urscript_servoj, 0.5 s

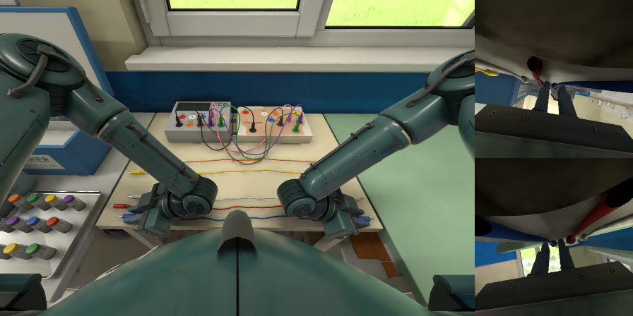R joints 99 22 -139 128 86 -108 17, 278 -301 15, 0 -88 -47, 100 -1 1, 18. L joints 100 12 -138 123 93 -106 18, 285 260 14, 0 89 -46, -100 0 0, 17. Torso joints 266. Base. Head 0 49. Camera 107 0 431, 66 0 -75, 0 -100 0
servoj([1.7365, 0.3782, -2.4259, 2.2282, 1.4957, -1.8937, 0.3022]) # right
rq_move(213) # right
servoj([1.7495, 0.2055, -2.4034, 2.1392, 1.6291, -1.8488, 0.3108]) # left
rq_move(215) # left
set_torso([0.266])
set_base([0.000, 0.000, 0.0000])
set_head([0.0009, 0.8497])

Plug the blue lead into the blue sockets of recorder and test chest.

servoj([1.7765, 0.3981, -2.3942, 2.2223, 1.5186, -1.8936, 0.2880]) # right
rq_move(255) # right
servoj([1.7874, 0.2324, -2.3774, 2.1430, 1.6343, -1.8421, 0.2804]) # left
rq_move(255) # left
set_base([0.000, 0.000, -0.0001])
set_head([-0.0006, 0.8480])
